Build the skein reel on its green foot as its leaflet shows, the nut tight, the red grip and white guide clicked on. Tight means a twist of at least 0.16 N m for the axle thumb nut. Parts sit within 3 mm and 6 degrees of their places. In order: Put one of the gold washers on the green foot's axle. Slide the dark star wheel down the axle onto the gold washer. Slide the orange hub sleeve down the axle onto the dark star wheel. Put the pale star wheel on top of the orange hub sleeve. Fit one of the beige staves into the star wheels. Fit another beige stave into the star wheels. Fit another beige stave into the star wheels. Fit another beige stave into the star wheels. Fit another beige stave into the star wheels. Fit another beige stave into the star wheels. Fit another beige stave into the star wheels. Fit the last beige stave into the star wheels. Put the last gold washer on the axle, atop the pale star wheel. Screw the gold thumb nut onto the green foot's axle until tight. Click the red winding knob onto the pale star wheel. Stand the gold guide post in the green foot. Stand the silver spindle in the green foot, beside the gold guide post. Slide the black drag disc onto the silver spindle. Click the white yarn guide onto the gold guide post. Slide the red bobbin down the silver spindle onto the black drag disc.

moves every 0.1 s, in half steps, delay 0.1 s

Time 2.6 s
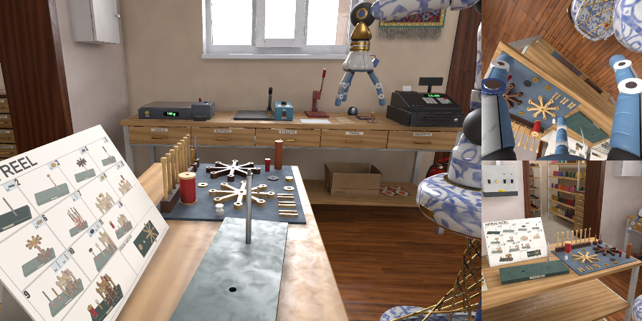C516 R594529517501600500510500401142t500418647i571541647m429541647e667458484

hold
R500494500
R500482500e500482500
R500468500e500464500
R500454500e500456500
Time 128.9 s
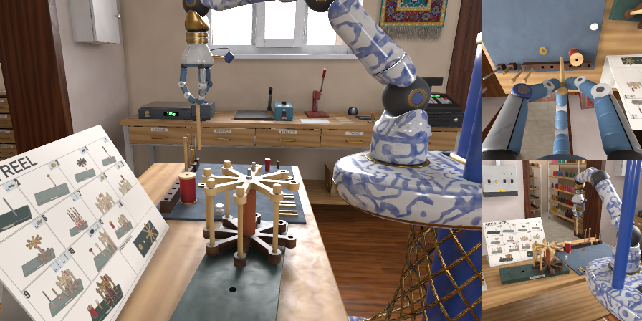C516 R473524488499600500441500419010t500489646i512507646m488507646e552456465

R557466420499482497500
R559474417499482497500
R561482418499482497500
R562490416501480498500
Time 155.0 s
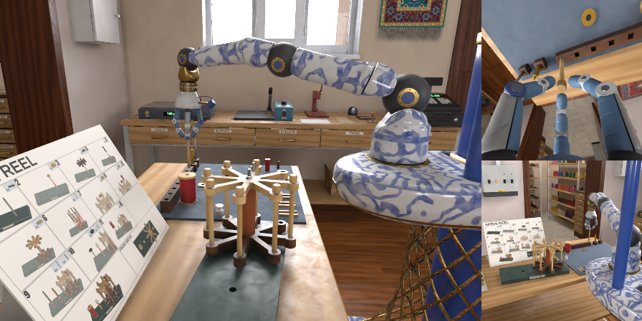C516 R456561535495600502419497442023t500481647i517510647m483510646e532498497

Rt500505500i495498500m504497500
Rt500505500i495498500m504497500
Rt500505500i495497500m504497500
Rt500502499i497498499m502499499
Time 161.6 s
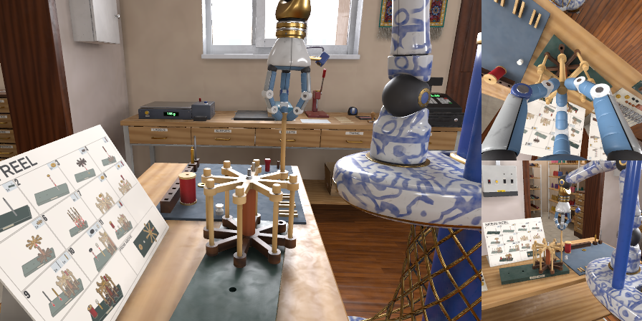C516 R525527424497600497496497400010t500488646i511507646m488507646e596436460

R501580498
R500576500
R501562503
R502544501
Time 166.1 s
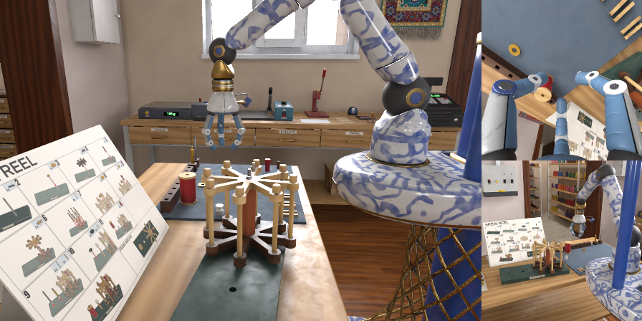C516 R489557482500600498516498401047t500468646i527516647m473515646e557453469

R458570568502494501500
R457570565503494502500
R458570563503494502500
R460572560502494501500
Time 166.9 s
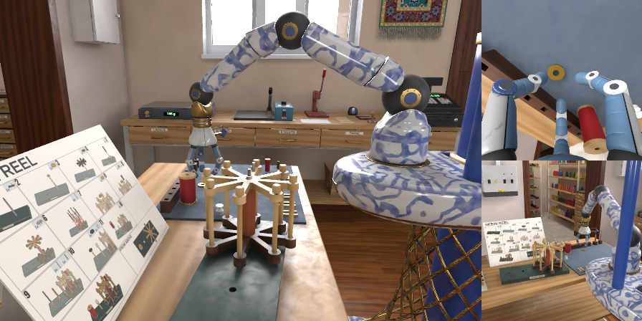C516 R472587509501600499525499403047t500468646i527516647m473515646e535480484

hold
hold
hold
hold
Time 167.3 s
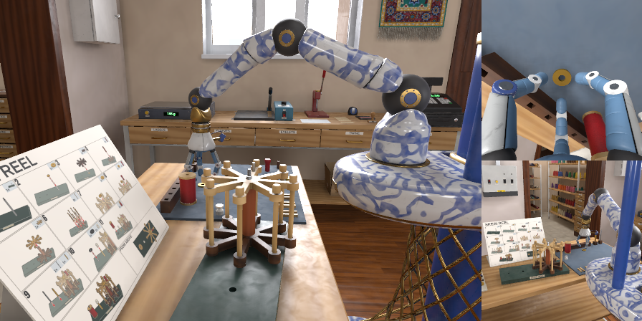C516 R471590511500600500526500403047t500468646i527516647m473515646e534483486

hold
R500502500
R500506500
R502510501
R502512501
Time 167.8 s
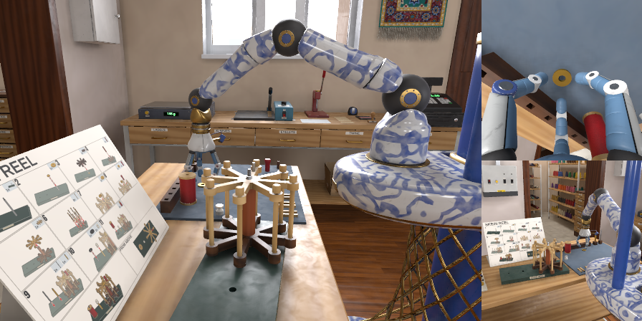C516 R471591511500600500525500403047t500468646i527516647m473515646e534483486

R502512501
R500510500
R500510500
R500510500
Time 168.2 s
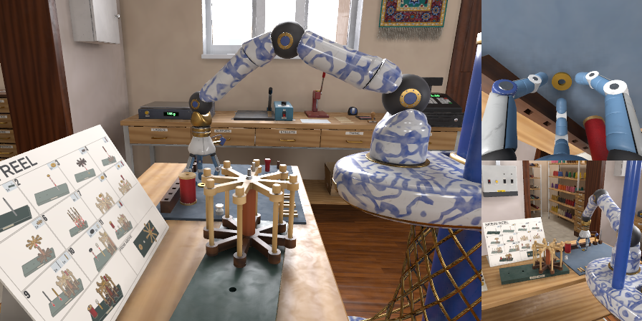C516 R471593511500600500525500403047t500468646i527516647m473515646e534485486

R500510500
R500512500
R500512500
R500500500
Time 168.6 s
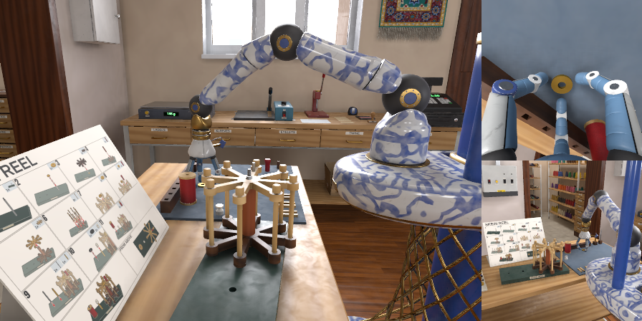C516 R471595511500600500525500403047t500468646i527516646m473515646e533486486

hold
hold
hold
hold
Ri501500500
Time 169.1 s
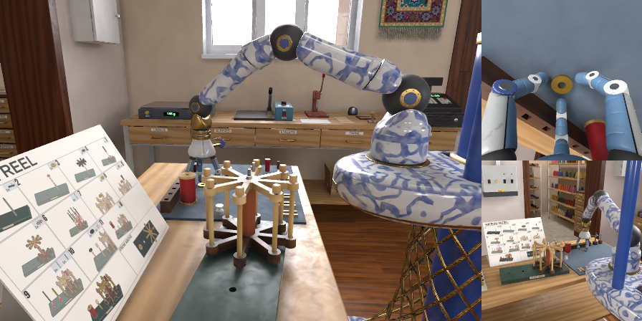C516 R471595511500600500525500403047t500468646i527516646m473515646e533486486

hold
Rt500505500i496498500m504498500
hold
Rt500505500i496498500m504498500
Rt500505500i496498500m504498500
Rt500505500i496498500m504498500
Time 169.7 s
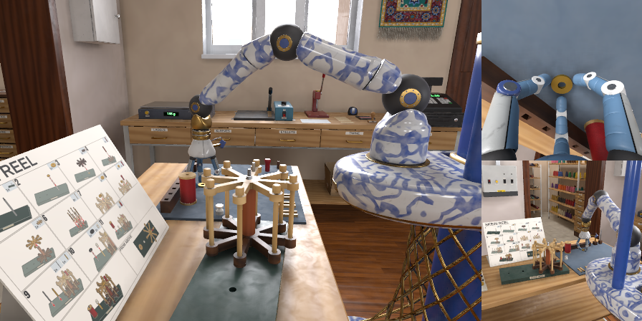C516 R471595511500600500525500403038t500473646i524514646m476514646e533486486

Rt500505500i496498500m504498500
Rt500505500i496497500m504498500
Rt500505500i496497500m504498500
Rt500499500i501500500m504498500
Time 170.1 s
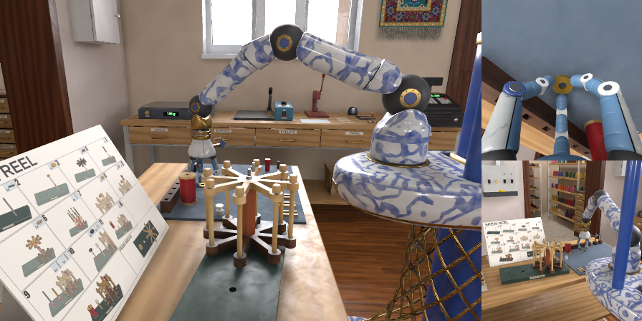C516 R471595511500600500525500403027t500480647i519512647m481511646e533486486

Rt500501500i499499500m501500500
Rt500507498i492495497m507496497
Rm506497497
Rt500507497m506496497
Ri493496497m506497497
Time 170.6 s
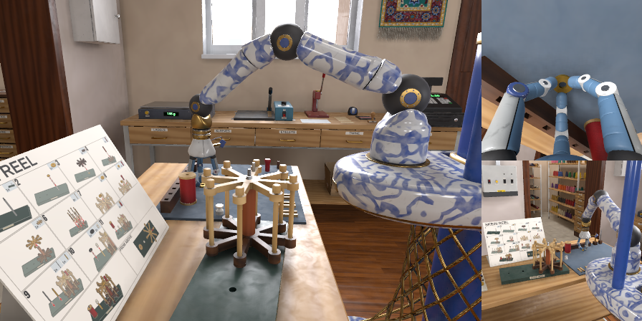C516 R471595511500600500525500403019t500485646i516509646m484509646e533486486

Rt500504498i493496497m507496497
Rt500505498i492495496m508496496
Rt500506498i491495496m509495496
Rt500507497i489494495m511494495
hold
Rt500508496i487493494m513493494
Rt500509496i486492493m514493493
Rt500510495i485492492m515492492
Rt500511494i484491491m516491491
hold
Rt500513494i482490490m518490490
Rt500513493i481490489m519490489
R503490495t500514492i480489488m520489488
R505470484
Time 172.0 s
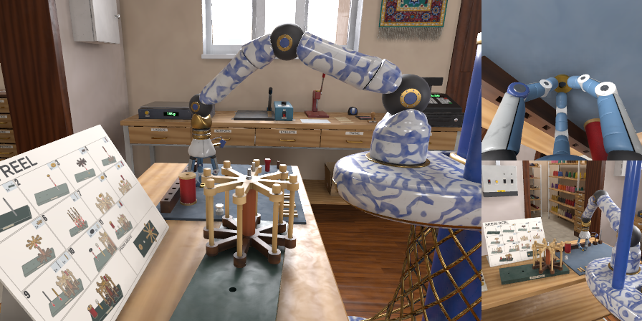C516 R471595511500600500525500403018t500485645i516509646m484509646e533486486

R509444466
R517426450
R520418437501498498500
R523420429
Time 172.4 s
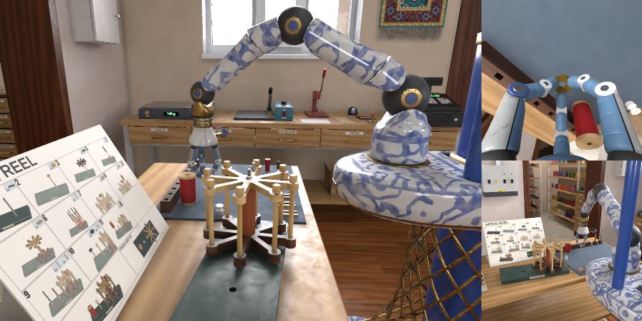C516 R474582502499600500526500403018t500485645i516509646m484509646e537476482

R523422425
R525422426498500499500
R525422426
R524422423
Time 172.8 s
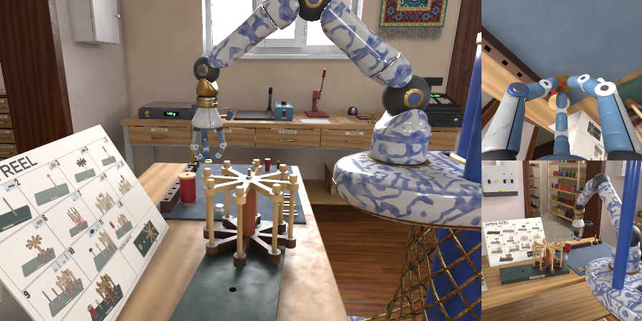C516 R479566487499600500526501403018t500485645i516509646m484509646e546463473

R524424423
R525426422
R526434417e542468463
R527444411
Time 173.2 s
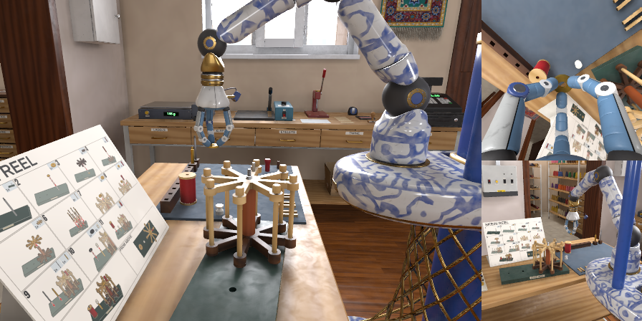C516 R484550470499600500526501403018t500485645i516509646m484509646e556453465

R529464405
R534484401
R532496395
R532500395
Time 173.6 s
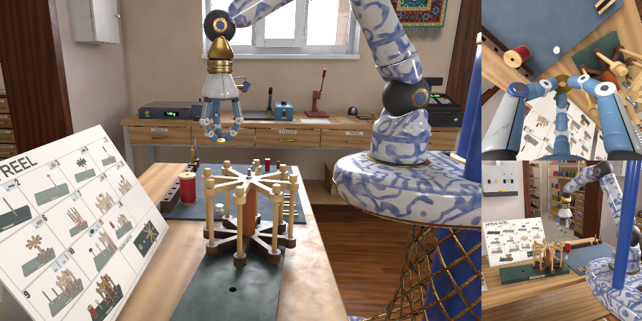C516 R491543449499600501526501404018t500485645i516509646m484509646e564448458

R532500395498498499500
R534500396
R536500397
R533502398
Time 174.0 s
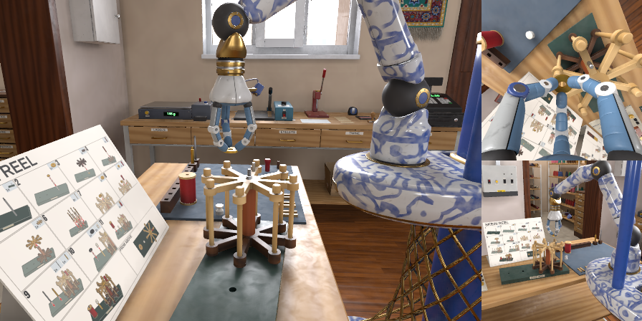C516 R497543426500600500527500404018t500485645i516509646m484509646e567447451

R528506414
R521508436
R512506462
R505502484
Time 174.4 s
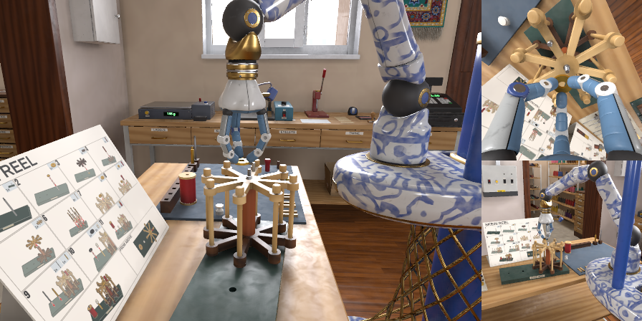C516 R503545410500600500527500404018t500485645i516509646m484509646e568448444

R501500498
hold
hold
hold
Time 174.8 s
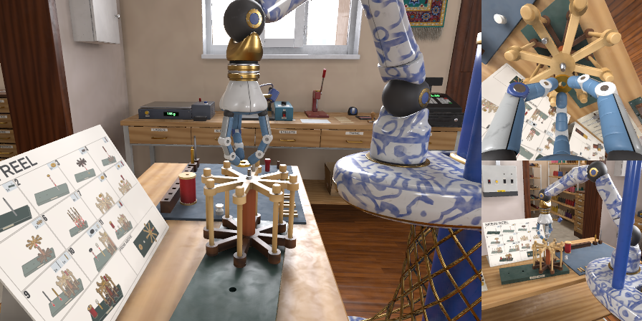C516 R503545409500600500527500404018t500485645i516509646m484509646e568449444

hold
R504502505
R507502507
R507502507499500502500
R507504507
R507504507
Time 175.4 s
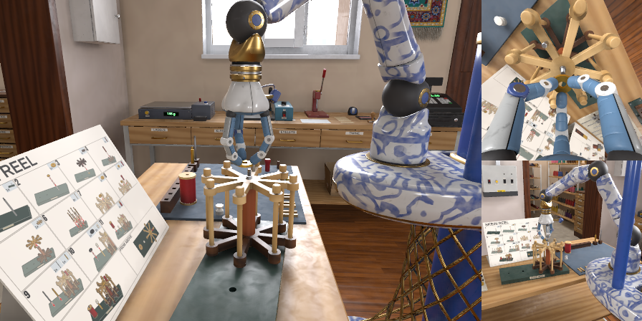C516 R504545410500600500527500404018t500485645i516509646m484509646e569448444

R507502507
R507504507
R506506506
R504508505
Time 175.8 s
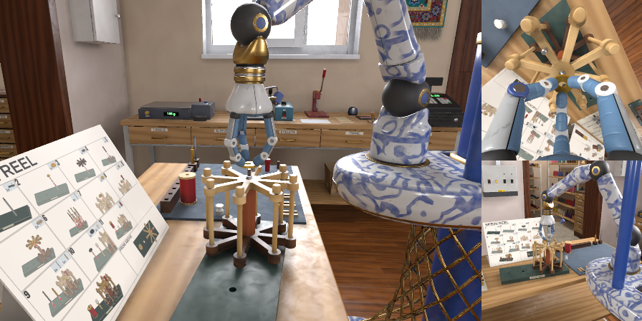C516 R506546411499600500527500404018t500485645i516509646m484509646e570447445

R502510504
R502512501
R500512500e501504491
R500510500
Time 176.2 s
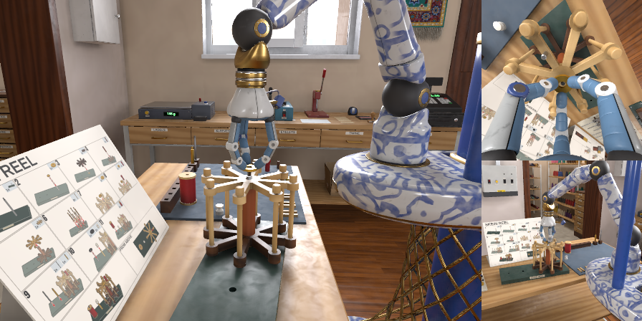C516 R506548412499600500527500404018t500485645i516509646m484509646e570447445

R500510500
R500510500
R500510500
R500510500
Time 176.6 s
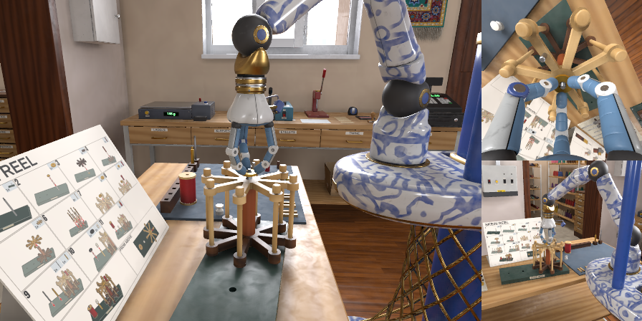C516 R506551412499600500527500404018t500485645i516509646m484509646e570448444

R500512500
R500512500
R500510500
R500500500
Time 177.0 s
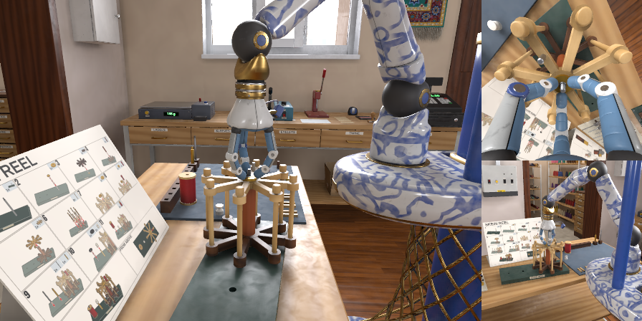C516 R506553412499600500527500404018t500485645i516509646m484509646e569449443

hold
hold
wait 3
Rt500514493m519489488
R502500501500502500500t500506496i488494493m512494493
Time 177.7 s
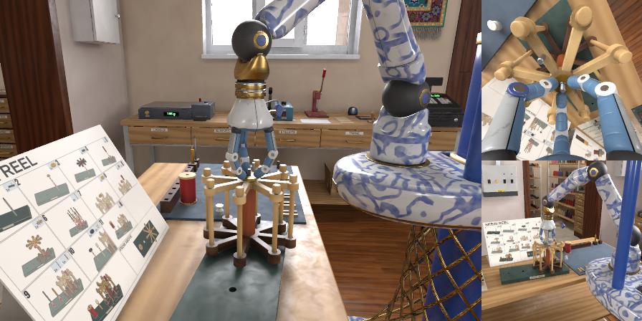C516 R506553412499600500527500404018t500485645i516509646m484509646e569449444

Rt500493500i501501499m498501499
Rt500485501i510506501m490506501
Rt500483502i512508501m488508501
R499496502t500490501i509506501
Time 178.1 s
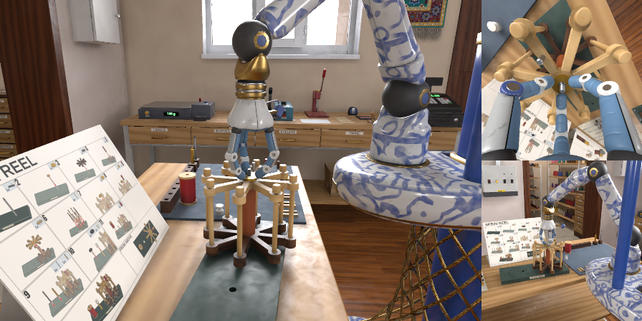C516 R507553412499600500526500403032t500475646i521511646m480511646e569449444

R504480509m496503500
R509464524
R518458551500502500500
R525460577500504500500
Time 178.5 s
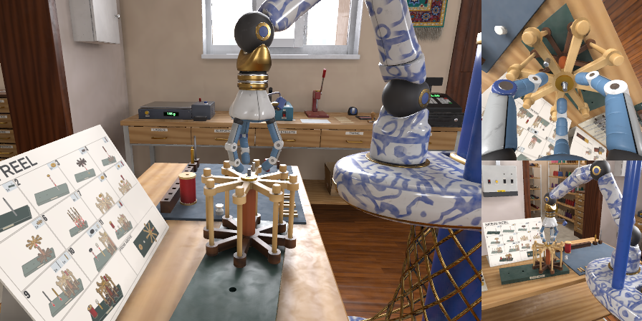C516 R508548415499600499526500403046t500469646i527516646m473516646e571447446

R532470593500504500500
R533482598500506500500
R535490599501506498500
R534494601503506499500
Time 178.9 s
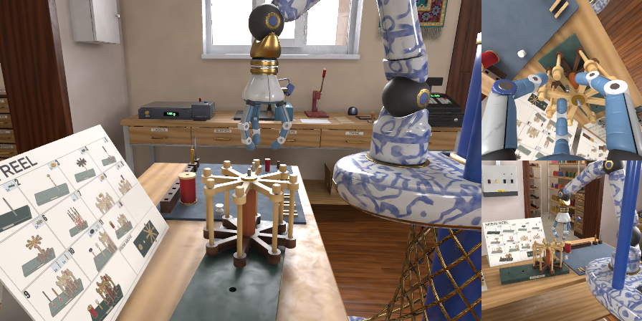C516 R515543435498600499522499403046t500469646i527516646m473516646e582440455

R534498601503506499500
R535502599501506498500
R533510598501506498500
R533516598503506499500
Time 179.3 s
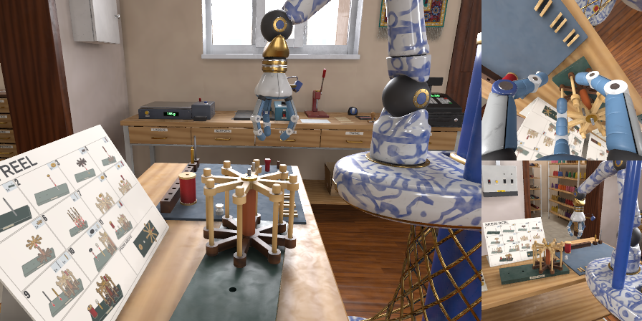C516 R523543457498600499518499402046t500469646i527516646m473516646e591437463

R532526596504506498500
R532534596
R530542592501504498500
R530550587500506500500
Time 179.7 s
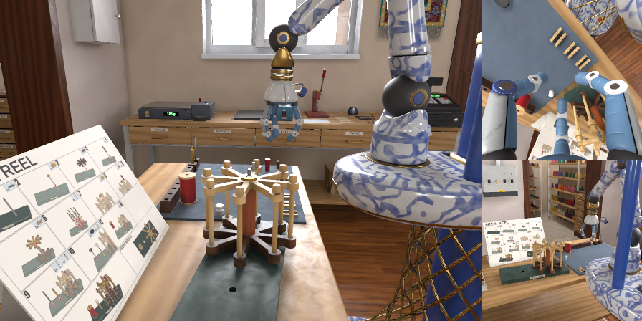C516 R530549477499600499515500401046t500469646i527516646m473516646e594437467

R528558583503506499500
R528562581503506499500
R527564578
R527566578503504499500
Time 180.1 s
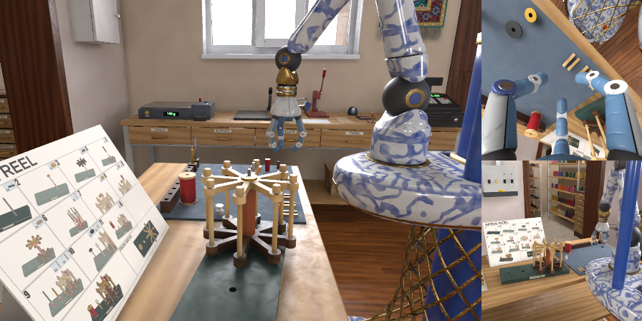C516 R535560493500600499511499401046t500469646i527516646m473516646e586438470

R526566580503504499500e437526534
R527566578502504501500e439530545
R526566575502504501500
R524566571503504499500
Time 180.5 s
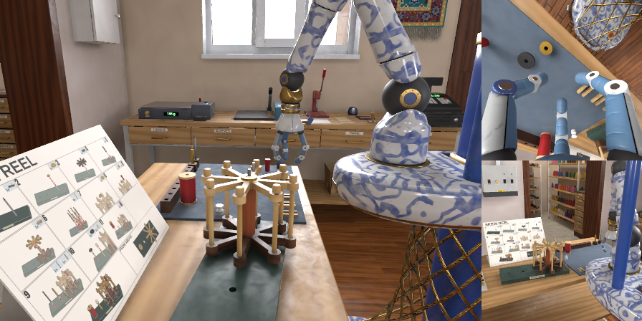C516 R541575509500600499508499400046t500469646i527516646m473516646e573444478

R518558554503504499500
R510542532e487524551
R505522515
hold
